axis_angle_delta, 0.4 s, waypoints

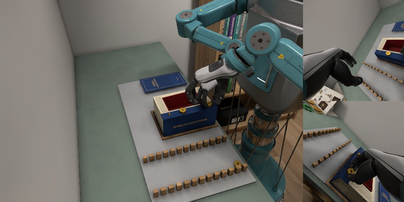R 368 56 131, 0 1 -100, 100 8 0, 17, tips 14 31 124, 24 62 124, 5 64 124. L 482 229 311, 0 0 -100, -90 43 0, 46, tips 15 -16 124, 24 -77 125, 7 -77 125. Base. Camera 756 698 748, -18 -75 -64, -96 28 -5

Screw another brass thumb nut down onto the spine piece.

right position: 0.0 -0.1 0.1; rotation: -0.14 0.00 -0.99 3.6; gripper: 0.2; thumb: 0.3 1.6 -0.5; index: -0.1 -0.7 -0.2; middle: 0.1 -0.7 -0.3
left position: 0.0 0.0 0.0; gripper: 4.6; thumb: 0.0 0.0 0.0; index: 0.0 0.0 0.0; middle: 0.0 0.0 0.0
